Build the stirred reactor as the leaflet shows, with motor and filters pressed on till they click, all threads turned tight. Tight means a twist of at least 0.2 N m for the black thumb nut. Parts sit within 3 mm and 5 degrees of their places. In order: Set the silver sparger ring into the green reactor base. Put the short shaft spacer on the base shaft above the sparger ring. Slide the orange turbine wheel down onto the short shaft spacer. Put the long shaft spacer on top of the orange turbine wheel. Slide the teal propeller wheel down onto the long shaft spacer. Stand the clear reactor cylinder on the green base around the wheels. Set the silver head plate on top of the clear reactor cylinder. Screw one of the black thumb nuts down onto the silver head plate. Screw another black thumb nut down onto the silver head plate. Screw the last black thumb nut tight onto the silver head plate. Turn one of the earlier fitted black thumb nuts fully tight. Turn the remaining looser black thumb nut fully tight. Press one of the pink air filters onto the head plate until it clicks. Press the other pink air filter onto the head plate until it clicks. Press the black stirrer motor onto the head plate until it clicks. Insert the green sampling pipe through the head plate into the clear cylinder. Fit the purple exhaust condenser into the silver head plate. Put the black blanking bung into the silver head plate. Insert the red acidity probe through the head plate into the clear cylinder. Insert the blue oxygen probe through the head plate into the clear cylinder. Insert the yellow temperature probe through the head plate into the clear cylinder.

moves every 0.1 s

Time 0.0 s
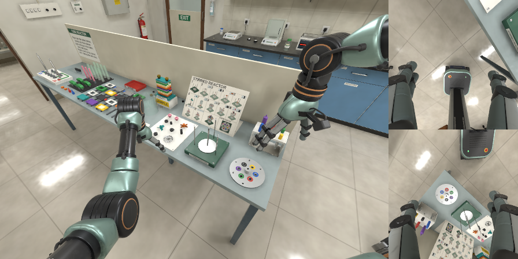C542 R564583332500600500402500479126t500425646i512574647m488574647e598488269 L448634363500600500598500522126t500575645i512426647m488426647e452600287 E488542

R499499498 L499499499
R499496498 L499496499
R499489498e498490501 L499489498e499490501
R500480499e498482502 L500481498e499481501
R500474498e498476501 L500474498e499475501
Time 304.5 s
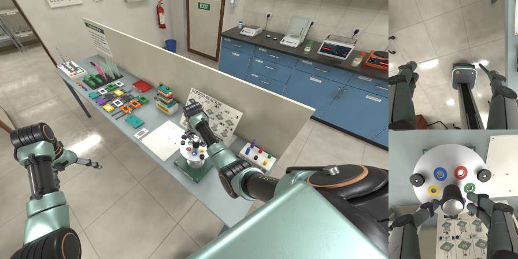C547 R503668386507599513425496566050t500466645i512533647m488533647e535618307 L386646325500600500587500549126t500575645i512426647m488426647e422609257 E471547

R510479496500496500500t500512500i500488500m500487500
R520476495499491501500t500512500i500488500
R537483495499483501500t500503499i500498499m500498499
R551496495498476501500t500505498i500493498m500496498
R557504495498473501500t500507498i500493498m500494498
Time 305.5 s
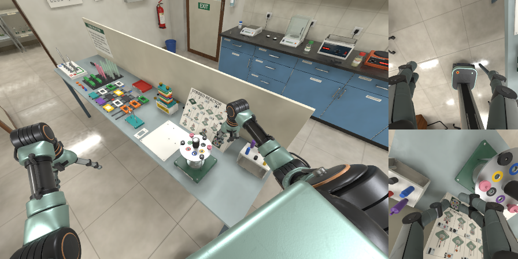C547 R545664383495599509400495500012t500486643i512516645m488515645e581614305 L386646325500600500587500549126t500575645i512426647m488426647e422609257 E471547

R555508495498473500500t500493503i500504502m500504502
R555508495498472500500
R555508496498473499500
R554509495498473499500
R554510495498472499500
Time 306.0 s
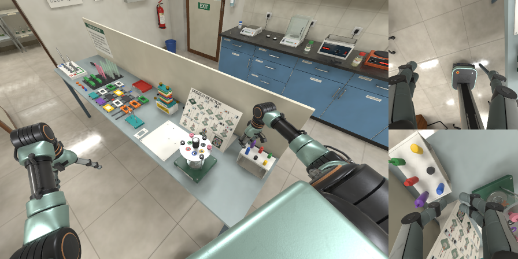C547 R573670381493600502411495454022t500480645i512519647m488519647e599601304 L386645325500600500587500549126t500575645i512426647m488426647e422609257 E471547

R554510495498472499500m500501500
R554510495499473498500
R554512495499473498500
R547512495499475498500
R541512496499478499500
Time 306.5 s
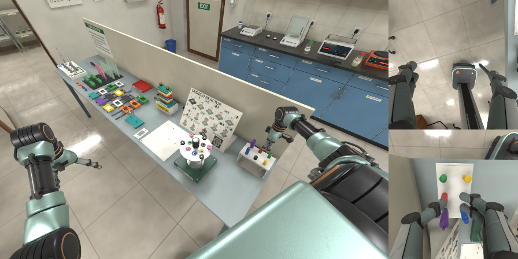C547 R601676379495600496442494418023t500479645i512519647m488519647e604596305 L386645325500600500587500549126t500575645i512426647m488426647e422609257 E471547

R528511497499485499500
R516509497500491499500
R505504498
hold
hold
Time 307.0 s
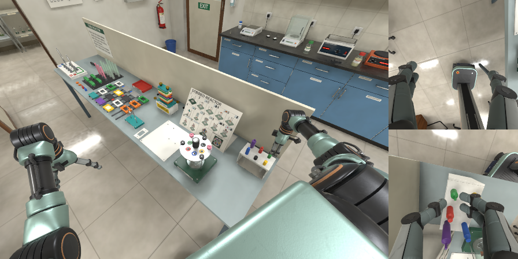C547 R609680379497600495455494411023t500479645i512519647m488520647e602596306 L386646325500600500587500549126t500575645i512426647m488426647e422609257 E471547

hold
hold
hold
R499498498500499500500
hold
hold
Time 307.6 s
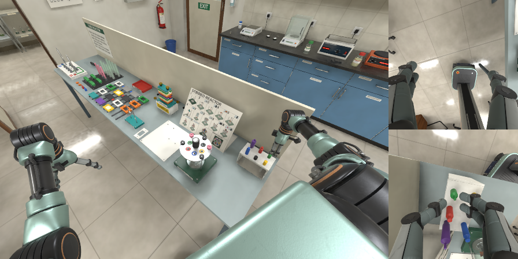C547 R609680379497600495456494410023t500479645i512519647m488520647e602596306 L386646325500600500587500549126t500575645i512426647m488426647e422609257 E471547

hold
R499503498
R498509497500501499500
R498517498
R499521499
R499519498
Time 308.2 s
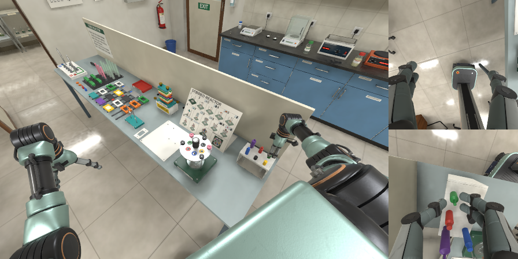C547 R609687379498600494455494411023t500479645i512519647m488520647e597600308 L386645325500600500587500549126t500575645i512426647m488426647e422609257 E471547

R499513498
R500506498
hold
R500498498
Rt500504500i500496500m500496500
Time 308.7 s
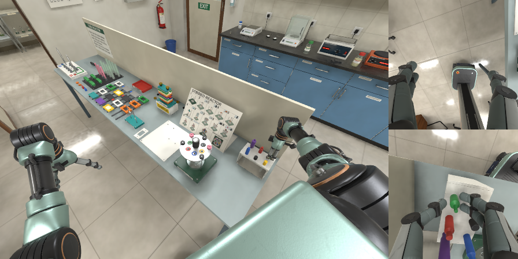C547 R609691379498600495455494411023t500479645i512519647m488520647e594601310 L386645325500600500587500549126t500575645i512426647m488426647e422609257 E471547

Rt500505500i500495500m500495500
Rt500505500i500495500m500495500
Rt500505500i500495500m500495500
Rt500505500i500495500m500495500
Rt500503499i500498499m500498499
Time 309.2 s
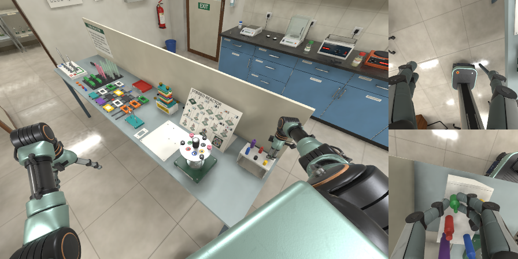C547 R609691378498600495455494411011t500486646i512513647m488514647e594601310 L386646325500600500587500549126t500575645i512426647m488426647e422609257 E471547

Rt500506497i500495498m500495498
Rt500510495i500493496m500493496
Rm500492497
Ri500492497
Ri500493498
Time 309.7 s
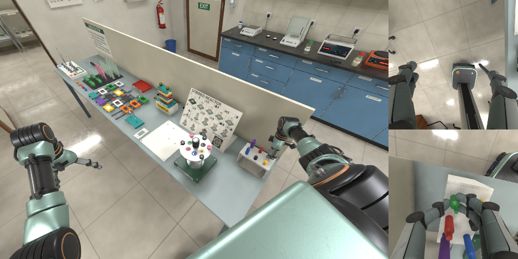C547 R609691378498600495455494411008t500487645i512512646m488513646e594601310 L386645325500600500587500549126t500575645i512426647m488426647e422609257 E471547

hold
hold
R499492498
R500484499
R501471499
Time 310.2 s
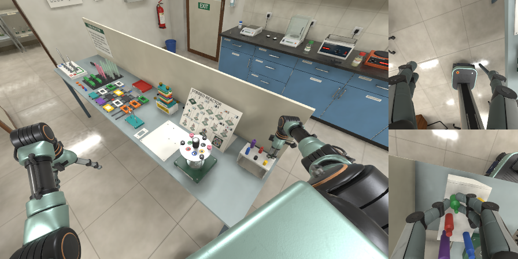C547 R609688379498600495455494411008t500487645i512512646m488512646e596600308 L386646325500600500587500549126t500575645i512426647m488426647e422609257 E471547

R500461498
R499455498
R499453498
R497452498
R491455498500502500500
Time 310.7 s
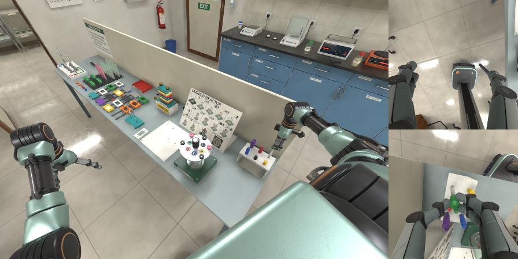C547 R608667379498600495455495411008t500487645i512512646m488512646e610587305 L386645325500600500587500549126t500575645i512426647m488426647e421609257 E471547

R473464499498506500500
R456474500496509500500
R446482501497511500500
R444484502498512500500
R443486502499512500500
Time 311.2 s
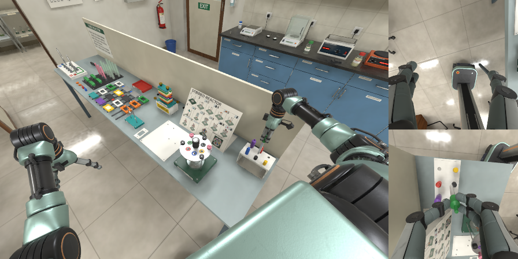C547 R587654380498600491442491419008t500487645i512512646m488512646e607589307 L386646325500600500587500549126t500575645i512426647m488426647e422609257 E471547

R445487502501511500500
R445488504502511500500
R446489507502511500500
R445490511502512501500
R445490514502511501500
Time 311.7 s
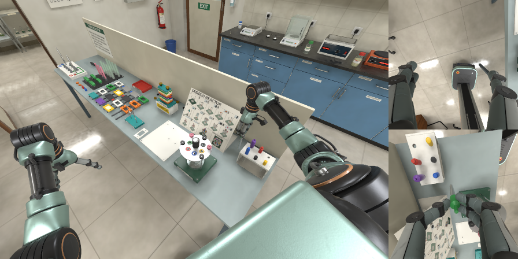C547 R559648384496600494426493433008t500487645i512512646m488512646e589602313 L386645325500600500587500549126t500575645i512426647m488426647e422609257 E471547

R447491516501511500500
R447490518501511500500
R448490518501511500500
R447489518501511500500
R448490515501511500500
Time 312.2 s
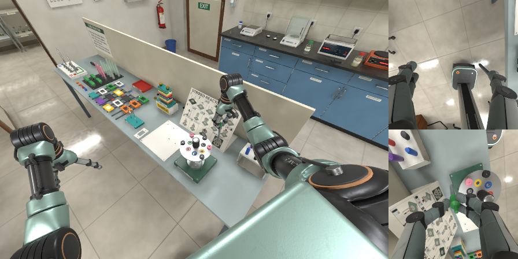C547 R532644394495600496415494448008t500487645i512512646m488512646e560606322 L386645325500600500587500549126t500575645i512426647m488426647e422609257 E471547

R447492511502512500500
R444495505501513500500
R444498499501514500500
R448503493501513500500
R457507490500511500500
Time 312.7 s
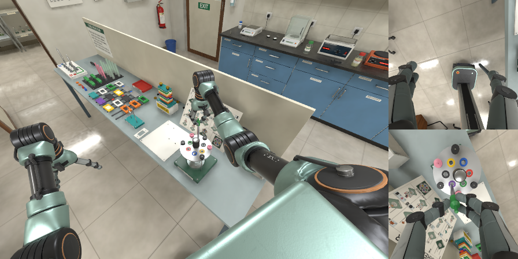C547 R504643396495600499405494469008t500487645i512512646m488512646e537603325 L386646325500600500587500549126t500575645i512426647m488426647e423610257 E471547

R470508491500508500500
R484508494500505500500
R495506496
R499502498
hold
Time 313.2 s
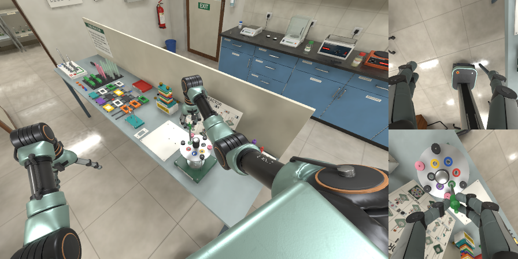C547 R495647394495600499403495477008t500487645i512512646m488512646e531603323 L386646325500600500587500549126t500575645i512426647m488426647e422610257 E471547

hold
hold
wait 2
R502499499
hold
hold
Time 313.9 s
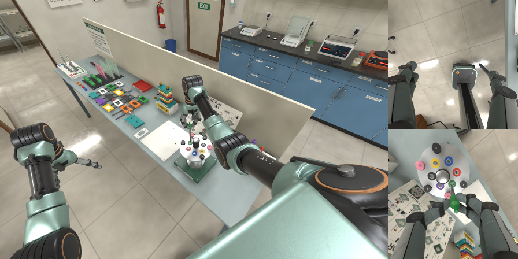C547 R496647394495600499403494477008t500487645i512512646m488512646e531603323 L386646325500600500587500549126t500575645i512426647m488426647e422610257 E471547

hold
R500500498
R500502497499500501500
R500503496499500502500
R500504497
R500504498
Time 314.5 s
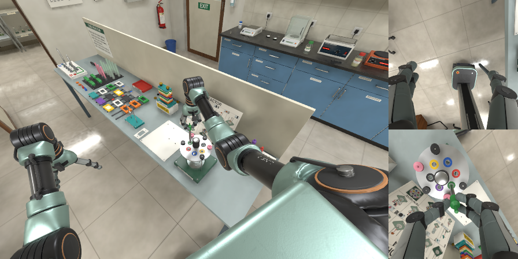C547 R495648394493600498403493477008t500487645i512512646m488512646e532604323 L386646325500600500587500549126t500575645i512426647m488426647e422610257 E471547

R500504499
R500504499
R500504498
R501503498
hold
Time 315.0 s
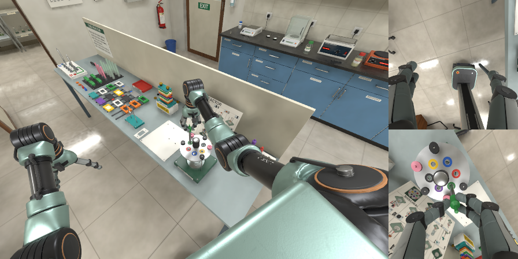C547 R495651394493600498403493477008t500487645i512512646m488512646e532604322 L386646325500600500587500549126t500575645i512426647m488426647e422610257 E471547

hold
hold
hold
R500503498
R500509498
R500519498
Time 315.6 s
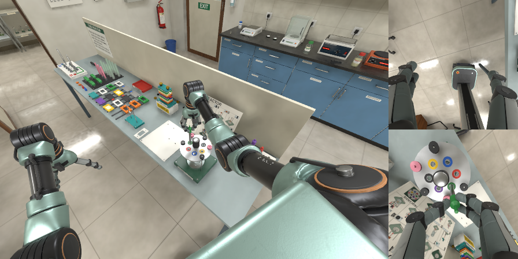C547 R495653394493600498403492477008t500487645i512512646m488512646e532604322 L386646325500600500587500549126t500575645i512426647m488426647e422610257 E471547

R500526499
R501532498
R501533498
R501532498
R500528499
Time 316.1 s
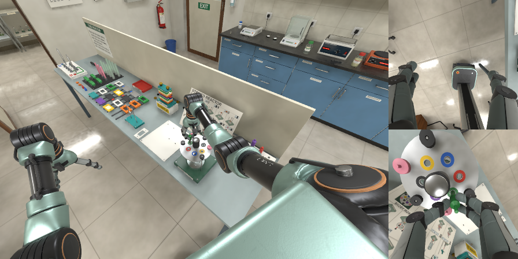C547 R495669393493600497403492477008t500487645i512512646m488512646e531605321 L386646325500600500587500549126t500575645i512426647m488426647e422610257 E471547

R501522499
R501514498t500506498i500494498m500494498
R500505499t500502499i500498499m500498499
Rt500499500i500501500m500501500
Rt500498500i500502500m500502500
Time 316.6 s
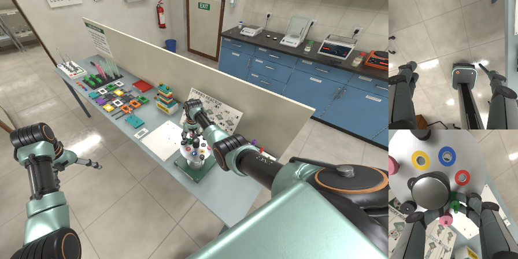C547 R495677394493600498403492477010t500486645i512513646m488513646e530603322 L386646325500600500587500549126t500575645i512426647m488426647e422610257 E471547

R501498498t500497500i500503500m500503500
hold
Ri500502500m500502500
Ri500502500
Rt500499500i500502500m500501500
Rm500501500
hold
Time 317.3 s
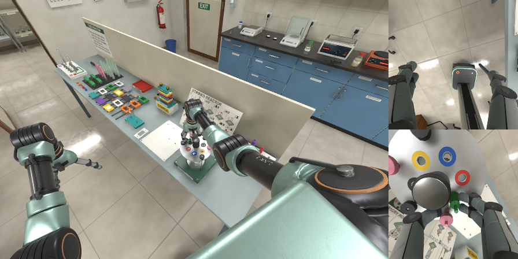C547 R495676394493600498403492477018t500482645i512517646m488517646e530604322 L386646325500600500587500549126t500575645i512426647m488426647e422610257 E471547

Rt500499500
hold
R501497498
R500492498
R501485498t500495500i500505500m500505500
R503473499500501500500
R509465501500503500500m500505500
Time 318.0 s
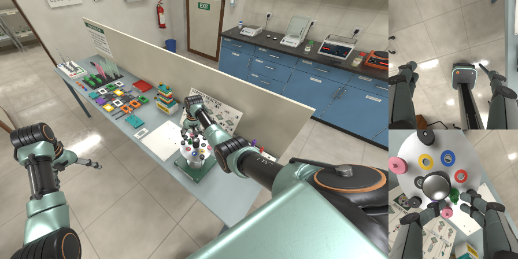C547 R496669394493600498403493478026t500478645i512521646m488521646e531605321 L386646325500600500587500549126t500575645i512426647m488426647e422610257 E471547

R524467508500509501500
R541475513500514501500i500501500
R553485514499517500500
R556492510499517500500
R556498505500516500500
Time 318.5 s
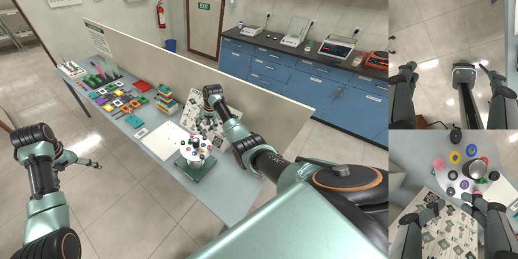C547 R519660400492600499400492504028t500477645i512522646m488523646e545605324 L386646325500600500587500549126t500575645i512426647m488426647e422610256 E471547

R557502500501516499500
R555504497500515499500
R555505495500514499500
R556507495500514499500
R556509494500513500500
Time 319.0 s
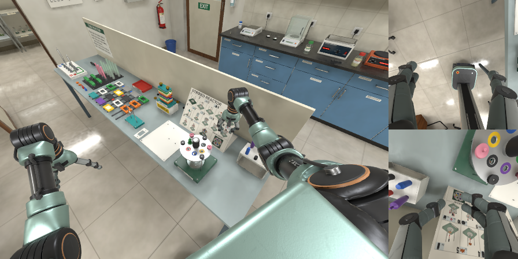C547 R548663399494600502405493530028t500477645i512522646m488523646e567607320 L386645325500600500587500549126t500575645i512426647m488426647e422610257 E471547

R557509494500513500500
R556508494500513500500
R555508493500514499500
R554508493500514499500
R550509493500512499500
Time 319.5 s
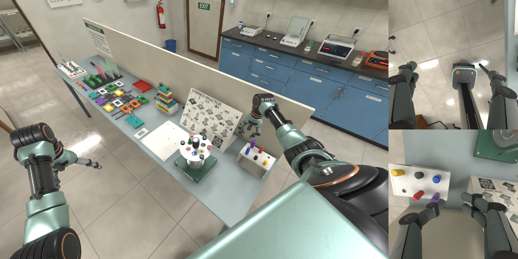C547 R577668397494600503415494552028t500477645i512522646m488523646e585603316 L386645325500600500587500549126t500575645i512426647m488426647e422609257 E471547

R543510494500510500500
R530510496500507500500
R518508497500505500500
R507504498
hold
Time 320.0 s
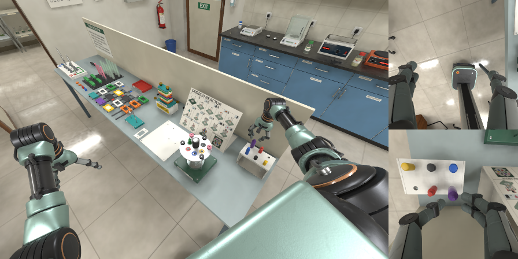C547 R588673396494600503420494560028t500477645i512522646m488523646e589600315 L386646325500600500587500549126t500575645i512426647m488426647e422609257 E471547

hold
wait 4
R499498498
hold
hold
hold
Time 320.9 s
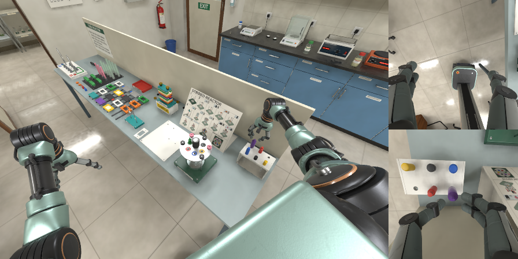C547 R588673396495600503420494560028t500477645i512522646m488523646e590600315 L386646325500600500587500549126t500575645i512426647m488426647e422609257 E471547

R501503498501500499500
R501509499
R500517499
R499521499
R499519498
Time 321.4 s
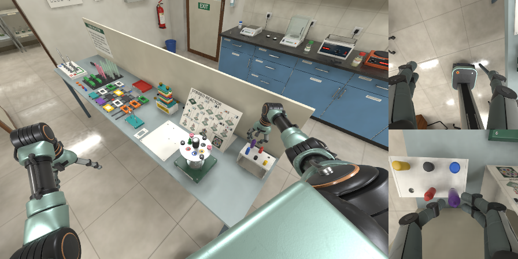C547 R589681396495600503420494560028t500477645i512522646m488523646e586601316 L386646325500600500587500549126t500575645i512426647m488426647e422609257 E471547

R499513498
hold
R500501498
hold
Rt500503500i500496500m500496500
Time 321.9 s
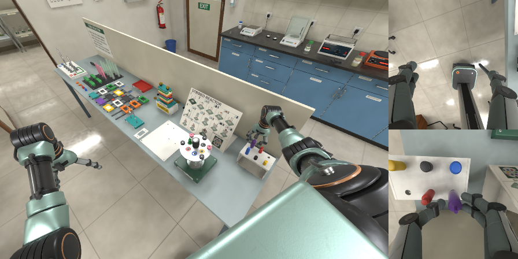C547 R589684396495600504420494559028t500477645i512522646m488523646e584602317 L386645325500600500587500549126t500575645i512426647m488426647e422609257 E471547

Rt500504500
R499498498500499500500i500495500m500495500
Rt500504500i500495500m500495500
Rt500504500i500495500m500495500
Rt500504500i500495500m500495500
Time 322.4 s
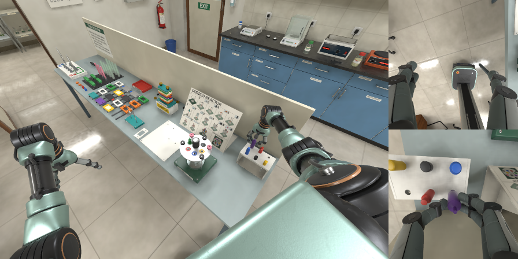C547 R588683396495600504419494559017t500482646i512516647m488516647e584602317 L386645325500600500587500549126t500575645i512426647m488426647e422609257 E471547

Rt500501500i500499500m500499500
Rt500504498i500497498m500497498
Rt500508496i500494497m500494497
Rt500511496i500492497m500492497
Rm500493498
hold
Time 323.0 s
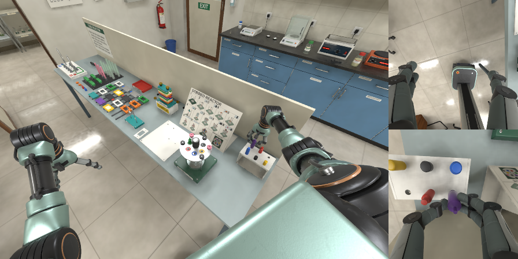C547 R589684396495600504419494559015t500483645i512515646m488516646e584602317 L386645325500600500587500549126t500575645i512426647m488426647e422609257 E471547

Rt500509497
hold
hold
R500492499
R499485499
R491475498500499500500
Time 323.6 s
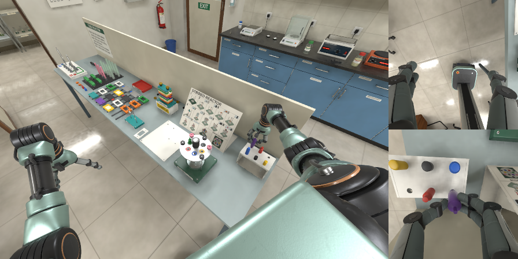C547 R588680396495600504419494559015t500483645i512515646m488516646e585602316 L386646325500600500587500549126t500575645i512426647m488426647e422609257 E471547

R480470497500497500500
R465472497500495500500
R453477497500494500500
R446481497500492500500
R445482498500492500500
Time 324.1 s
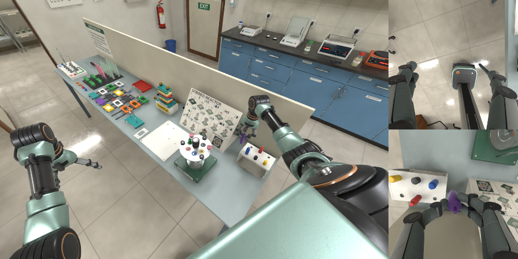C547 R567668395496600503413495550015t500483645i512515646m488516646e584605314 L386646325500600500587500549126t500575645i512426647m488426647e422609257 E471547

R446483498500492500500
R447483498500492500500
R446483497500492500500
R447483497500492500500
R445485498500492501500
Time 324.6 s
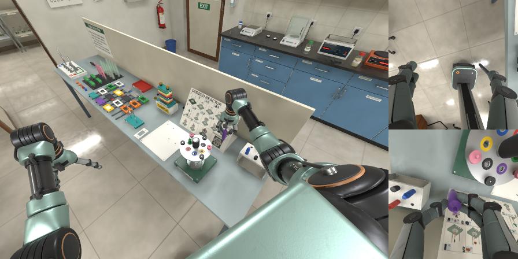C547 R539660395495600503407495537015t500483645i512515646m488516646e568610317 L386645325500600500587500549126t500575645i512426647m488426647e422609257 E471547

R444488499500492501500
R444492500500492500500
R446496501500492500500
R449501503500492500500
R457506503500493500500
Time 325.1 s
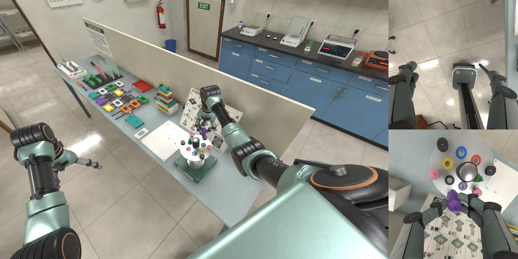C547 R512659396495600501403495523015t500483645i512515646m488516646e546609320 L386646325500600500587500549126t500575645i512426647m488426647e422609257 E471547

R471509501501495500500
R484509500501497500500
R495505499
hold
hold
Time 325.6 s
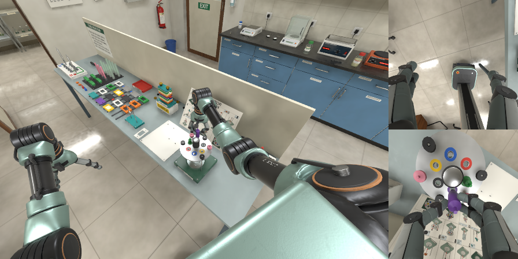C547 R506662397495600502402495519015t500483645i512515646m488516646e538607321 L386645325500600500587500549126t500575645i512426647m488426647e422610257 E471547

hold
R500499499
hold
R500500499
R500502499
R500504499
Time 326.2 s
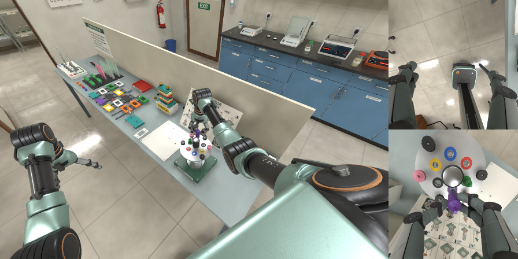C547 R506663397495600502402495520015t500483645i512515646m488516646e538607321 L386646325500600500587500549126t500575645i512426647m488426647e422610257 E471547

R500504498
R500504498
R500504498
R500503499
R500503499
